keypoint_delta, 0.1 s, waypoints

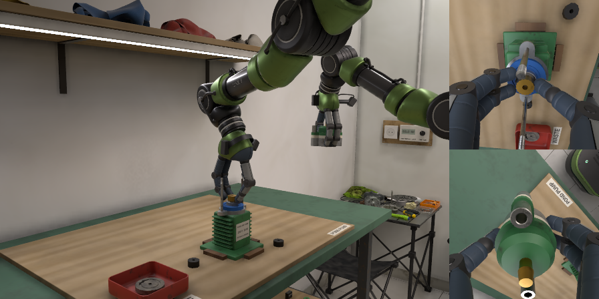R 300 118 1173, 0 100 0, 14 0 -99, 49, tips 0 -33 145, 12 33 146, -12 33 146. L 20 223 919, -5 100 6, 71 8 -70, 20, tips 0 20 144, 12 -17 146, -12 -17 146. Base. Camera 366, 0 12 99, 100 0 0

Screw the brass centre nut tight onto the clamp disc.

R500499500502500484499499514t500522494i500481495m500481495 L502499503503500509492502473t500499500i500500500m500500500 B500499500
